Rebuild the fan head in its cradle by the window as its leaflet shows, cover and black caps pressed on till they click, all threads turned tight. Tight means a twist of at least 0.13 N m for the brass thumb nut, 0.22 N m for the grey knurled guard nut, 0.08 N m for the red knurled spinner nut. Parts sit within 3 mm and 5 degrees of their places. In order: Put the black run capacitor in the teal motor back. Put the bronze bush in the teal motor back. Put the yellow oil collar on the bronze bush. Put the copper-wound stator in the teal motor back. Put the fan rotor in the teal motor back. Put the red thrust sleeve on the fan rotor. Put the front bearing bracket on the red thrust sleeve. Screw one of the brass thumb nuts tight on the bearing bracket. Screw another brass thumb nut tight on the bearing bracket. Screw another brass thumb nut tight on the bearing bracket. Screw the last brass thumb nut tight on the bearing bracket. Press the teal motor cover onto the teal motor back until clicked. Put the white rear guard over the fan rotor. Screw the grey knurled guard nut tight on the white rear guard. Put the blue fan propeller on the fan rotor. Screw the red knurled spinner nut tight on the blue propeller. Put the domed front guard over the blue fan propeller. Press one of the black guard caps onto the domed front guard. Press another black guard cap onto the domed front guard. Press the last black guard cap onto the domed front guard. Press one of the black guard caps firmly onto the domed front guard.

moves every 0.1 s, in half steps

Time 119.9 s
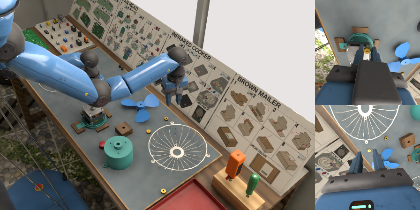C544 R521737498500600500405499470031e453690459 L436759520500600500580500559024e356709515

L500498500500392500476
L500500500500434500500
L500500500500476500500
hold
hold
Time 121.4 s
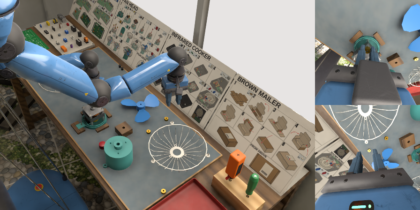C544 R521737498500600500405499470031e453690459 L436759520500600500595500469016e356709515

L500500500500616500500
L500500500500616500500
L500500500500618500500
L500500500500616500500
L500500500500616500500
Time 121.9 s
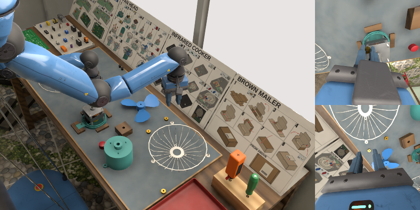C544 R521737498500600500405499470031e453690459 L436759520500600500514500401016e356709515

L500500500500616500500
L500500500500616500500
L500500500500616500500
L500500500500616500500
L500500500500616500500
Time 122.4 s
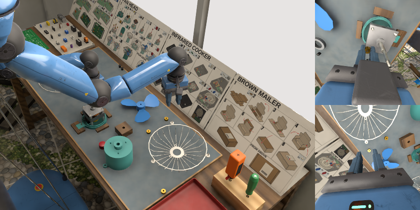C544 R521737498500600500405499470031e453690459 L436759520500600500417500444016e356709515

L500500500500616500500
L500500500500616500500
L500500500500616500500
L500500500500616500500
L500500500500618500500
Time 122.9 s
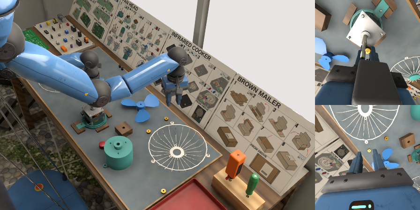C544 R521737498500600500405499470031e453690459 L436759520500600500413500549016e356709515

L500500500500610500510
L500500500500566500507
L500500500500522500500
hold
hold
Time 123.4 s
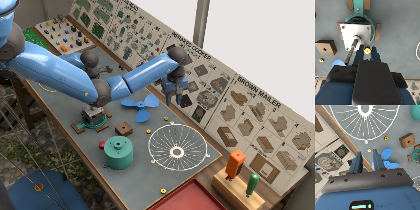C544 R521737498500600500405499470031e453690459 L436759520500600500450500586023e356709515

hold
L500500500500492500500
L500500500500450500500
L500498500500406500500
L500498500500388500500
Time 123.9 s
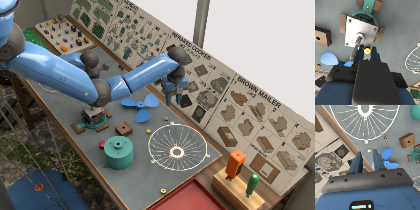C544 R521737498500600500405499470031e453690459 L436759520500600500422500562023e356709515

L500500500500384500500
L499500498500384500500
L499500498500384500500
L500500500500384500500
L500500500500384500500
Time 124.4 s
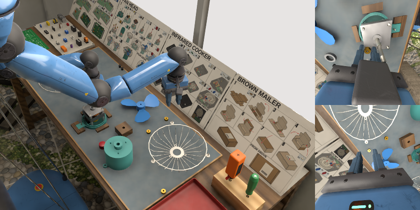C544 R521737498500600500405499470031e453690459 L436760520500600500410500457023e356709515

L500498500500384500500
L500498500500384500500
L500500500500384500500
L499500498498384501500
L499500498498384501500
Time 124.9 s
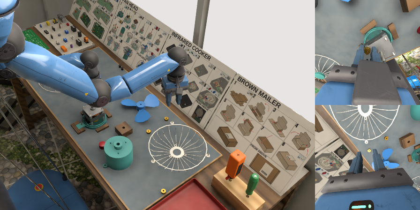C544 R521737498500600500405499470031e453690459 L436759520500600500498500400023e356709515

L500500500500384500500
L500498500500384500500
L498498501500384500500
L498500501500384500500
L500500500500384500500
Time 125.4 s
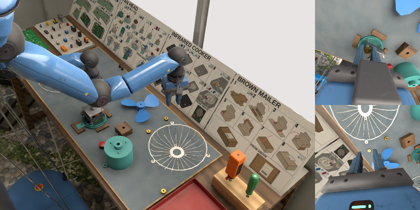C544 R521737498500600500405499470031e453690459 L436759520500600500589500454023e356709515

L500500500500384500500
L500500500500384500500
L500500500500384500500
L500498500500384500500
L499498498500384500500
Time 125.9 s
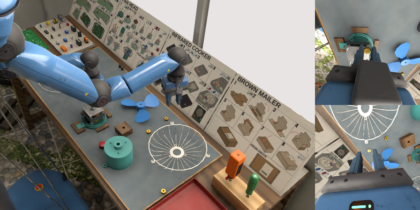C544 R521737498500600500405499470031e453690459 L436759520500600500580500560023e356709515

L499500498500392500500
L500500500500434500500
L500500500500478500500
hold
hold
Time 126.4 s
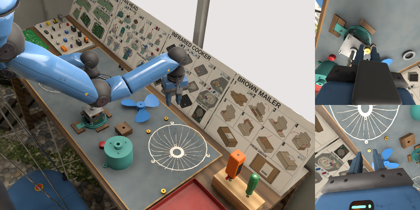C544 R521737498500600500405499470031e453690459 L436760520500600500540500592023e356709515

L500498500500502500477
hold
hold
hold
L500500500
hold
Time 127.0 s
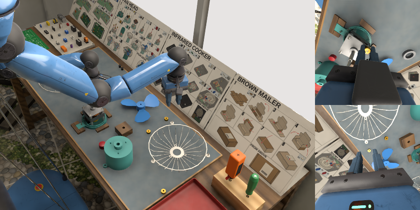C544 R521737498500600500405499470031e453690459 L436759520500600500540500591017e356709515

L500500500500508500500
L500500500502548499500
L500500500502592499500
L500500500500612500500
L500500500500616500500
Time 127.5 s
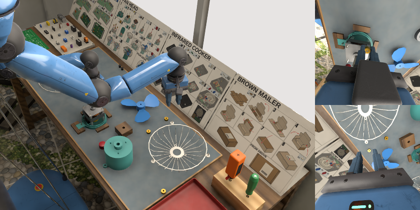C544 R521737498500600500405499470031e453690459 L436759520500600500584500554016e356709515

L500500500500616500500
L500500500500616500500
L500500500500616500500
L500500500500616500500
L500500500500616500500
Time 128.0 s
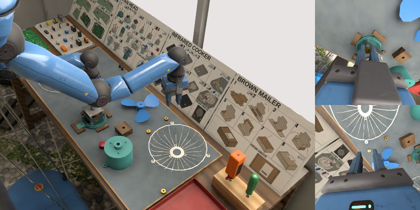C544 R521737498500600500405499470031e453690459 L436759520500600500586500448016e356709515

L500500500500616500500
L500500500500616500500
L500500500500614500500
L500500500500606500500
L500500500500598500500
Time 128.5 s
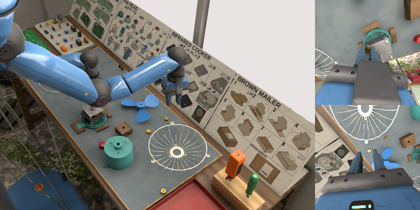C544 R521737498500600500405499470031e453690459 L436759520500600500495500400016e356709515

L500500500500592500500
L500500500500592500500
L500500500500592500500
L500500500500592500500
L500500500500592500500
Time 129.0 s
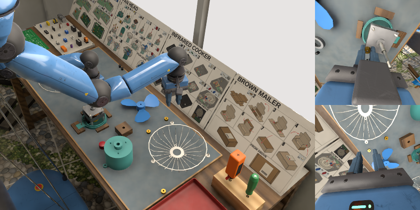C544 R521737498500600500405499470031e453690459 L436759520500600500420500440017e356709515

L500500500500592500500
L500500500500592500500
L500500500500594500500
L500500500500594500500
L500500500500586500500
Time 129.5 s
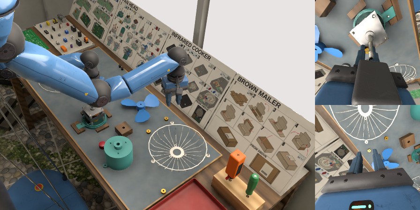C544 R521737498500600500405499470031e453690459 L436760520500600500402500522017e356709515

L500500500500554500500
L500500500499520498500
hold
hold
L500500500500500500510
L500500500500500500508
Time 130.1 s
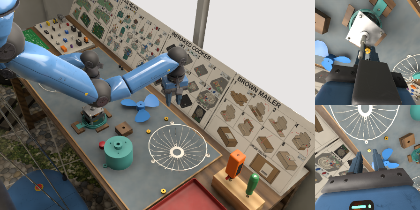C544 R521737498500600500405499470031e453690459 L436760520500600500411500545016e356709515

hold
hold
hold
hold
R498502501 L499496498
R494516512500498500500 L499476498
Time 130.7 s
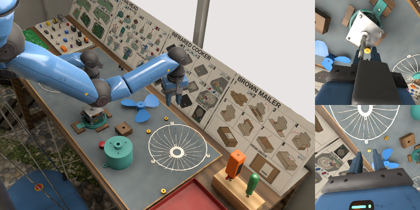C544 R521738498500600500405499470031e453690459 L436759520500600500411500545024e356709515

R492534525500496500500 L497458502
R489548537500492497500 L492460512500498500500
R485560545500490497500 L482470525500492500500
R483562547500490500500 L463484547500476500500
R487554541502492499500 L448496567500462500500
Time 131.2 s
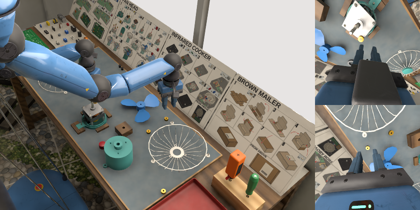C544 R518753509500600499407500462031e452689464 L430751528501600500406501533024e354709517

R489538532502494499500 L440500576501454502500
R492522519 L439500577501452502500
R497508510 L437500578501452502500
L438500580501452502500
R502500499 L438500580500450500500
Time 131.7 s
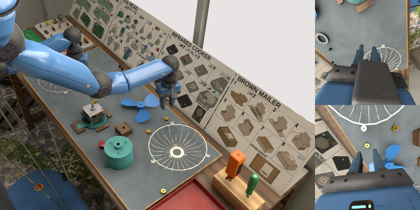C544 R516757513500600500408500461031e452687467 L413751550501600500401501488024e343711518

L438500580500450500500
L438502580501452502500
L443500576501456502500
L458500557501466502500
L473500534501478502500
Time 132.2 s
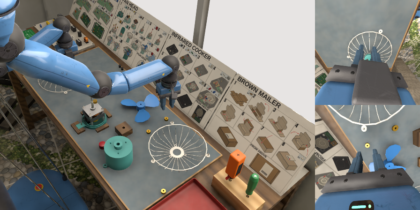C544 R516757513500600500408500461031e452687467 L399751569501600499413500451024e340711519

L487500516
L497498505503498500500
hold
L500500500500500500500
L500502500
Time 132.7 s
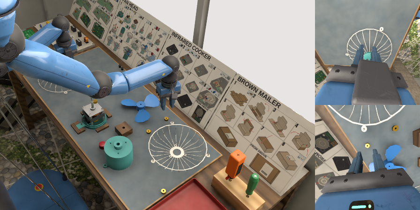C544 R516757513500600500408500461031e452687467 L398751570500600500414500448024e340711519

R500510500e500512500 L500510500e501510502
R500526500e500528500 L500526500e500526500
R499538498e499540498 L500538500e500538500
R500538500e499542498 L500538500e500540500
R500530500e500534500 L500530500e500534500
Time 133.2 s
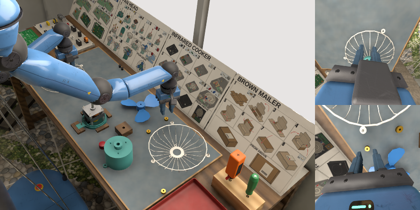C544 R516766513500600500408500461031e452694466 L398759570500600500414500448024e340718519

R500514500e500518500 L500514500e500518500
hold
hold
hold
hold
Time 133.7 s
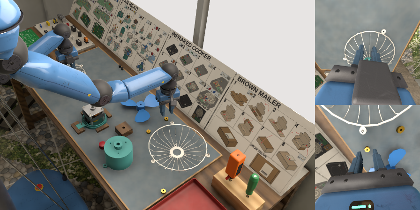C544 R516767513500600500408500461031e452697466 L398760570500600500414501448024e340721519

R500514503500498500500
R501528504
R500534503
R500538500
R500532500
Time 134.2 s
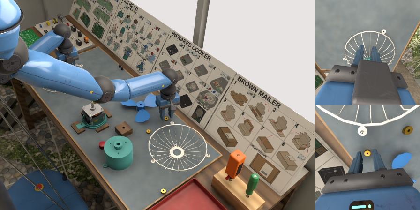C544 R516775513500600500408500460031e454694468 L398760570500600500414500448024e340721519

R500522500
R499512498
hold
hold
R500498500500500500469
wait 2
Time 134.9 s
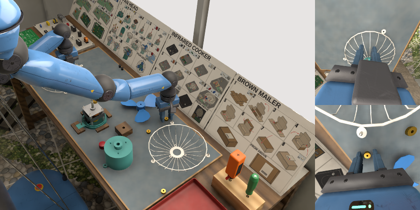C544 R516777513500600500408500460031e455693469 L398760570500600500414500448024e340721519

R500500500
hold
hold
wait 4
R500494500 L500496500
R500482500e500482500 L500482500e500482500
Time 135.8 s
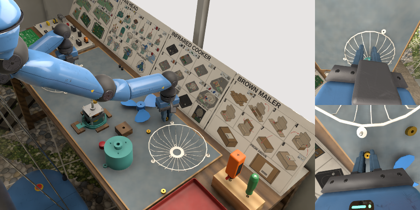C544 R516777513500600500408500460017e455693469 L398760570500600500414500448024e340721519

R500466500e500464500 L499466498e500464500
R500454500e499458498 L499456498e500458500
R499452498e498464497 L499454498e501460502
R499458498e499462498 L500458500e501460502
R499472498e504458502 L500472500e499462498
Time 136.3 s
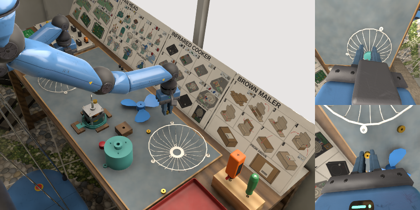C544 R516766513500600500408500460017e455683469 L398749570500600500414501448024e340710519

Re504474502 L500488500
hold
hold
hold
hold
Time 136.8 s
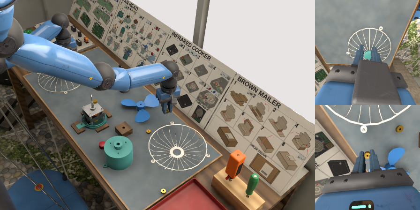C544 R516764513500600500408500460017e455680469 L398747570500600500414500448024e340708519

R472492500500478500500
R441486496500456500500
R414484492500440500500
R401480492500430500500
R396480491500426500500
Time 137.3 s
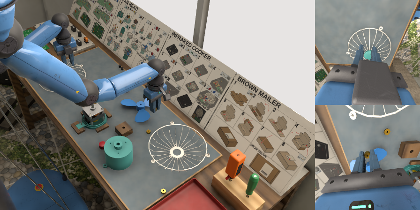C544 R500761512501600500433501426017e438694461 L398747570500600500414500448024e340708519

R396480491501426502500
R396482491500424503500
R396482491498424501500
R396480491498424501500
R394480492498424501500
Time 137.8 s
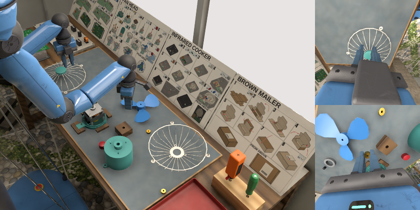C544 R472755510501600500499500400017e419704450 L398747570500600500414500448024e340708519

R396480491500426500500
R398482491501428502500
R414486492500440503500
R435494496498458501500
R460508498498478501500
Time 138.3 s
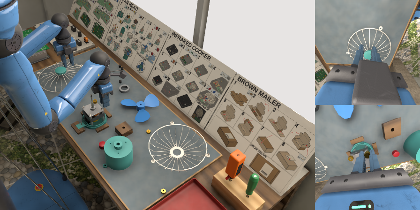C544 R447751509501600500554500416017e408707440 L398747570500600500414501448024e340708519

R480516498
R493512498
L500500500
R500500500
hold
hold
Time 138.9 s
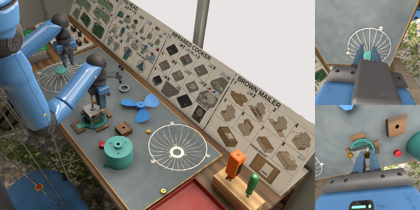C544 R445754509500600500556500417017e407707439 L398747570500600500414501448024e340708519

R501502502
R501506502
R500508500
R500510500
R500510500
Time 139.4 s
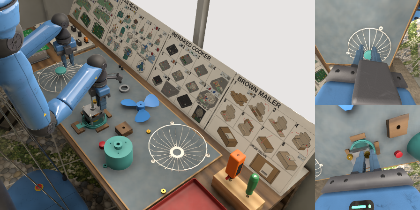C544 R445756509500600500556500417017e407707439 L398747570500600500414500448024e340708519

R500508500
R500508500
R500510500
R500508500
R500508500
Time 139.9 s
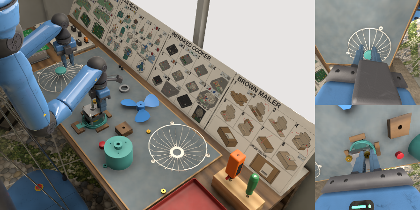C544 R445758509500600500556500417017e407707439 L398747570500600500414500448024e340708519

hold
hold
hold
R501502502500550500500
R501502502500598500500
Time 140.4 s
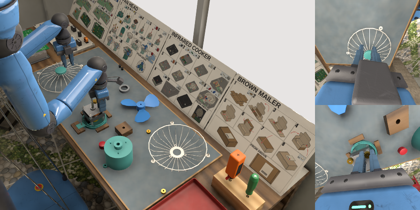C544 R445758509500600500533500406017e407707439 L398747570500600500414501449024e340708519

R501502502502614499500
R501502502500618500500
R501502502501618502500
R501502502501618502500
R501502502500618500500
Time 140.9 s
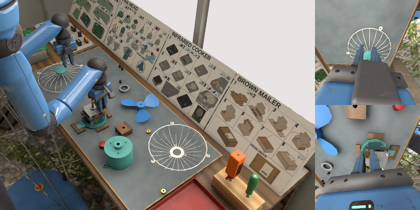C544 R445758509500600500431500428017e407707439 L398747570500600500414501448024e340708519

R501502502500618500500
R501502502500616500500
R501502502500618500500
R501502502500618500500
R501502502500616500500
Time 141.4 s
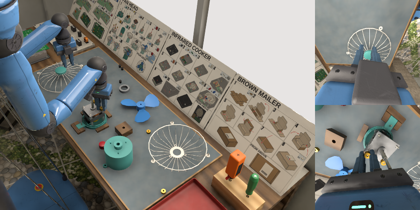C544 R445758509500600500405500530017e407707439 L398747570500600500414501448024e340708519

R501502502501618502500
R501502502501618502500
R501502502500618500500
R501502502500618500500
R501504502501618502500
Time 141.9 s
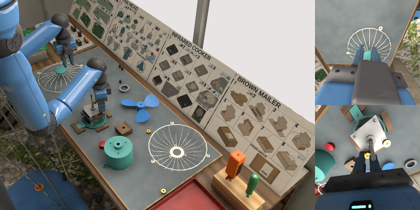C544 R445758509500600500485500599017e407707439 L398747570500600500414501448024e340708519

R501504502501616502500
R501504502500616500500
R501504502500618500500
R501504502500618500500
R501504502500618500500
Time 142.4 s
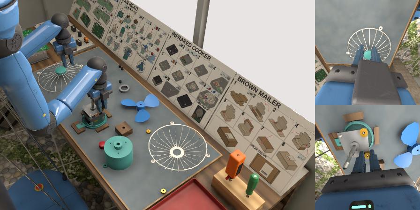C544 R445758509500600500582500557017e407707439 L398747570500600500414501448024e340708519

R501504502501618502500
R500504500501608502510
R500504500500568500507
R500504500500526500500
hold
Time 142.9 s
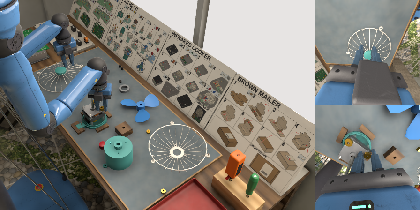C544 R445759509500600500600500497024e406707439 L398747570500600500414500448024e340708519

R500498500500492500500
R500496500500450500500
R500498500500406500500
R500498500500388500500
R500498500500384500500
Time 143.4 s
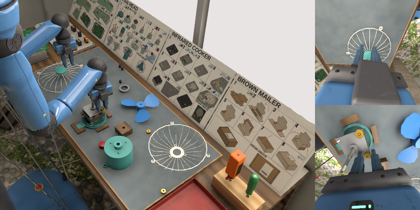C544 R445759509500600500578500562024e407707439 L398747570500600500414501448024e340708519

R500500500502384499500
R500500500502384499500
R500500500500384500500
R500500500499384498500
R500500500499384498500
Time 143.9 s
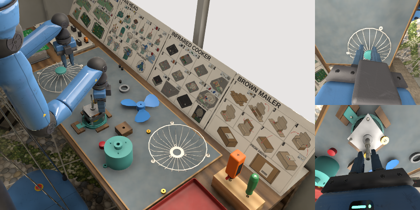C544 R445759509500600500479500598024e407707439 L398747570500600500414501448024e340708519

R500500500500384500500
R500500500500384500500
R499500498500382500500
R499498498500384500500
R500498500500384500500
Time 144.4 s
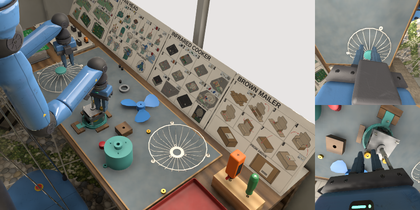C544 R445759509500600501403499524024e407707439 L398747570500600500414500448024e340708519

R500500500499384498500
R500500500500384497500
R500500500500384500500
R500500500500384500500
R500500500500384500500
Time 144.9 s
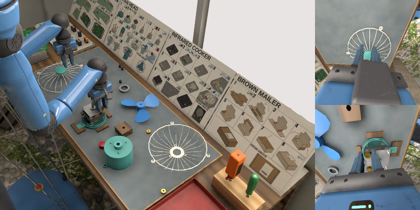C544 R445759509500600500436500424024e407707439 L398747570500600500414500448024e340708519

R500498500500384500500
R500498500502384499500
R500500500502384499500
R499500498500384500500
R500500500500392500476
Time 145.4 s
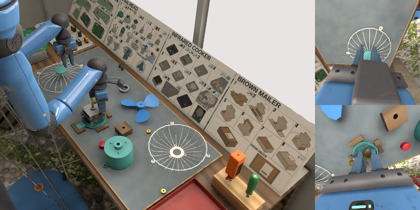C544 R445759509500600500539501408024e407707439 L398747570500600500414501448024e340708519

R500500500500434500500
hold
hold
R500498500502508499500
R500498500500548500500
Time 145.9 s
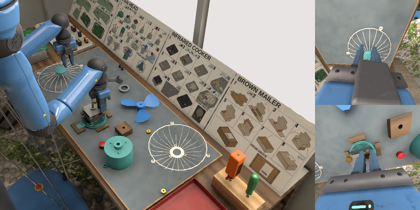C544 R445759509500600501550501413016e407707439 L398747570500600500414500448024e340708519

R500500500500594500500
R500500500500612500500
R500500500500616500500
R500500500500616500500
R500500500500616500500
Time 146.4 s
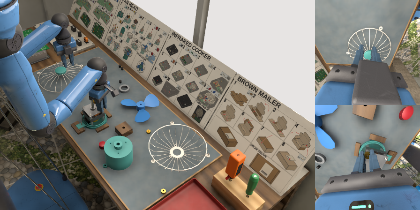C544 R445759509500600500448500415016e406707439 L398747570500600500414501448024e340708519

R500500500500616500500
R501500502500616500500
R501500502501616502500
R501500502501616502500
R501500502500616500500
